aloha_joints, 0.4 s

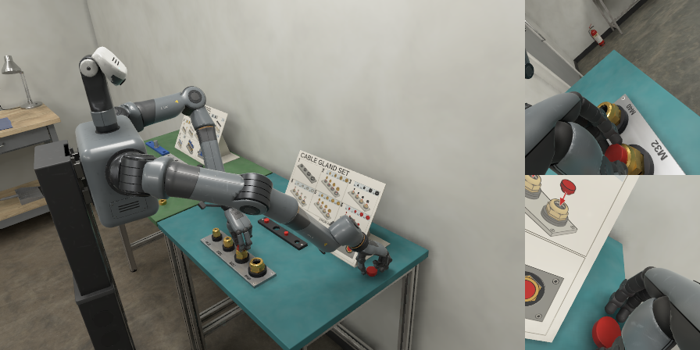R joints 70 47 -122 55 56 -12 82, 719 -364 25, 0 0 -100, 99 -16 0, 42, tips 17 17 123, 26 76 124, 6 76 124, -13 40 67. L joints 91 34 -129 109 -15 -12 104, 374 -74 73, 1 0 -100, -18 98 0, 18, tips 16 -30 123, 25 -64 124, 6 -65 124, -14 -43 56. Torso joints 803. Base. Camera -3 -1247 959, 34 82 -45, 90 -42 -9
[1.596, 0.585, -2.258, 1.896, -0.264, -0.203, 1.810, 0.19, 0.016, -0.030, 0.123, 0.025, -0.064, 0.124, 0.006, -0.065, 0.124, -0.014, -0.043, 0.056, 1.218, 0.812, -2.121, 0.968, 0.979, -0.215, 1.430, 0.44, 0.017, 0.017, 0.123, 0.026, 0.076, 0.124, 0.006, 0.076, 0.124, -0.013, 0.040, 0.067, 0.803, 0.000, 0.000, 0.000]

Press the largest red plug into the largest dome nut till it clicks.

[1.598, 0.587, -2.257, 1.898, -0.264, -0.203, 1.809, 0.03, 0.020, -0.058, 0.112, 0.024, -0.051, 0.120, 0.006, -0.051, 0.118, -0.013, -0.042, 0.057, 1.215, 0.810, -2.120, 0.965, 0.978, -0.215, 1.430, 0.41, 0.017, 0.019, 0.123, 0.026, 0.074, 0.124, 0.006, 0.074, 0.124, -0.013, 0.040, 0.067, 0.803, 0.000, 0.000, 0.001]
